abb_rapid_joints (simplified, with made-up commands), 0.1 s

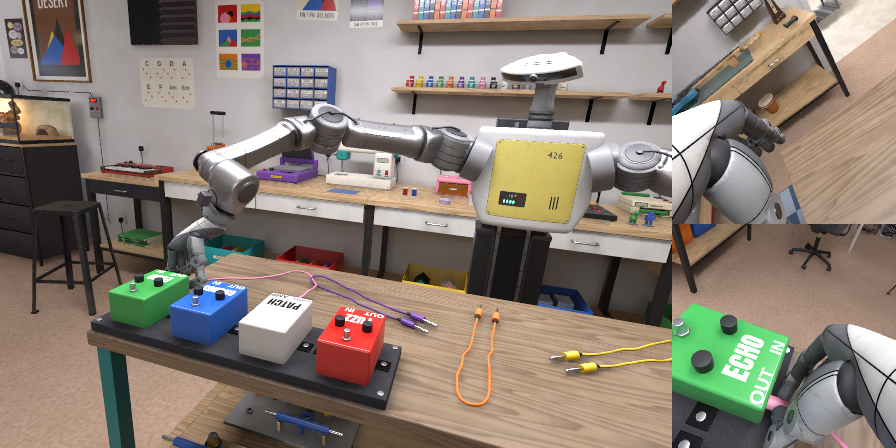R joints 80 75 -109 46 -80 51 -89, 702 -686 40, 33 20 -92, -3 -97 -23, 0, tips 18 39 122, 19 61 124, 7 49 68, -11 47 60. L joints 45 76 -8 127 75 -99 51, 559 376 287, 0 0 -100, -100 0 0, 104, tips 9 10 133, 25 -112 135, 6 -113 135, -11 -113 131. Torso joints 665. Base. Camera 1285 -189 382, -92 -30 -26, -32 95 5
T_ROB_R: MoveAbsJ [80.1,74.8,-109.2,45.7,-79.9,50.8,-88.6], v10, fine, tool0;
T_ROB_R: g_MoveTo 0.0;
T_ROB_R: Set_thumb [17.7,39.1,122.5];
T_ROB_R: Set_index [19.5,61.0,123.9];
T_ROB_R: Set_middle [6.8,48.9,67.5];
T_ROB_R: Set_ring [-11.0,47.3,59.6];
T_ROB_L: MoveAbsJ [44.9,76.4,-8.3,127.4,75.4,-99.0,50.5], v10, fine, tool0;
T_ROB_L: g_MoveTo 103.7;
T_ROB_L: Set_thumb [8.8,9.9,133.1];
T_ROB_L: Set_index [24.9,-112.5,134.8];
T_ROB_L: Set_middle [6.5,-112.6,135.3];
T_ROB_L: Set_ring [-11.4,-113.3,131.3];
Set_torso [664.8];
Set_base [0.0,0.0,0.0];

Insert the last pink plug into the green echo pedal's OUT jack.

T_ROB_R: MoveAbsJ [80.5,75.5,-109.4,46.9,-80.4,50.7,-88.1], v50, fine, tool0;
T_ROB_R: Set_thumb [18.8,54.1,115.5];
T_ROB_R: Set_index [21.5,48.0,116.9];
T_ROB_R: Set_middle [6.8,48.9,67.6];
T_ROB_R: Set_ring [-11.0,47.3,58.9];
T_ROB_L: MoveAbsJ [44.8,76.5,-8.1,127.5,75.4,-99.0,50.6], v10, fine, tool0;
